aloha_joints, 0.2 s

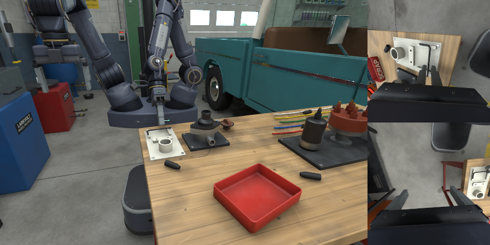R joints -18 15 -13 88 -17 80 0, 445 -243 1037, 0 0 -100, -16 99 0, 110. L joints -80 39 -46 127 -34 19 169, 389 39 878, 50 8 -86, -85 -14 -50, 12. Torso joints 447. Base. Camera 1081 47 1187, -91 10 -41, 11 99 0
[-1.395, 0.684, -0.805, 2.215, -0.595, 0.332, 2.946, 0.11, -0.321, 0.254, -0.232, 1.538, -0.298, 1.400, -0.008, 1.00, 0.447, 0.000, 0.000, 0.000]

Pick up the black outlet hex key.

[-1.380, 0.699, -0.802, 2.212, -0.596, 0.314, 2.944, 0.11, -0.321, 0.254, -0.233, 1.538, -0.298, 1.400, -0.008, 1.00, 0.447, 0.000, 0.000, 0.000]
